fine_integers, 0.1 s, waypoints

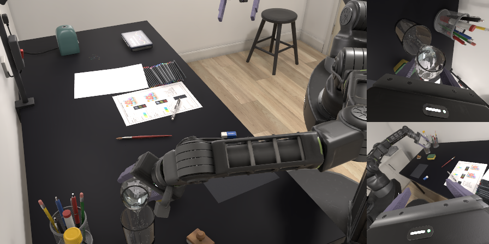R 474 -94 293, -9 84 -54, 99 0 -16, 110. L 499 649 131, 65 -22 -73, 76 15 63, 71. Camera 163 1155 766, 31 -74 -60, -93 -38 -1
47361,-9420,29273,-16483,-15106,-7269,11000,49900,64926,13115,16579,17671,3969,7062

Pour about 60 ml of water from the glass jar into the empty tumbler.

47302,-9512,29286,-16473,-15106,-7285,11000,49850,65099,13178,15741,17236,3523,6076
